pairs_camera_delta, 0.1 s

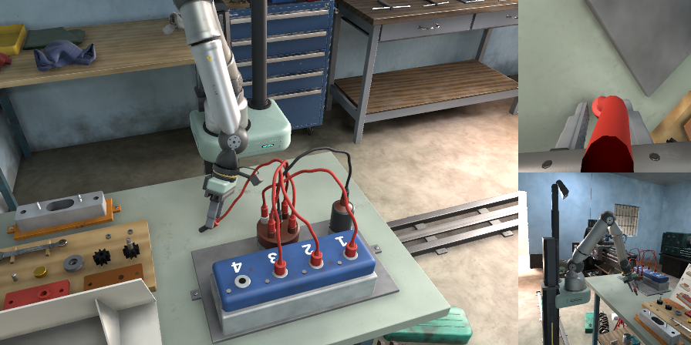R -122 127 1114, -25 94 22, -22 16 -96, 36. Base. Camera 819, -1 -79 -61

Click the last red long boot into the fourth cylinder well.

position x=+1 y=+0 z=+0 grip=-36 | base forward=+0 left=+0 turn_left=+0.0
